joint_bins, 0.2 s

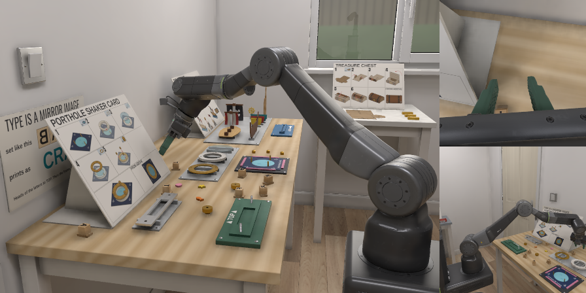R joints 24 62 34 27 62 -53, 797 -302 67, 52 20 -83, 35 -94 0, 44. Torso joints 301. Base. Camera 179 961 452, 30 -92 -26, -95 -31 -1

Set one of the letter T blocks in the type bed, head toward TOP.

128 128 128 128 128 128 101 128 128 128 128
